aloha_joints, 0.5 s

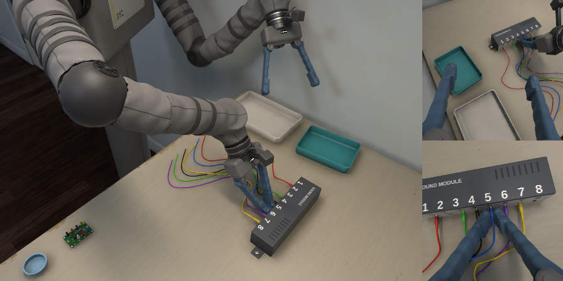R joints 90 44 -126 105 -160 71 89, 596 -299 20, 52 -22 -83, -39 -92 0, 4. L joints 33 -13 -12 106 154 132 -80, 584 -39 210, 38 -56 -73, -85 -52 -5, 124. Camera 625 -815 718, -23 69 -69, 95 32 0
[0.577, -0.228, -0.204, 1.847, 2.686, 2.311, -1.398, 1.00, 1.576, 0.763, -2.198, 1.831, -2.789, 1.242, 1.558, 0.03]

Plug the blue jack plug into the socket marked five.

[0.577, -0.229, -0.204, 1.847, 2.686, 2.311, -1.398, 1.00, 1.574, 0.767, -2.198, 1.837, -2.808, 1.247, 1.565, 0.15]
